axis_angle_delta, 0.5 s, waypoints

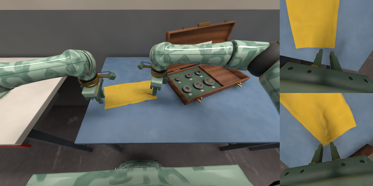R 482 -95 49, -1 0 -100, 96 -27 -1, 24. L 436 179 54, 0 -1 -100, -100 0 0, 24. Base. Camera 171 -3 443, 60 -2 -80, -4 -100 0

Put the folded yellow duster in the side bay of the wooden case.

right position: 3.5 1.4 4.6; rotation: 0.09 -0.09 -0.99 25.7; gripper: 3.1
left position: -0.5 -0.9 3.9; rotation: -0.20 -0.25 0.95 27.8; gripper: 2.7
base: 0.0 0.1 0.0
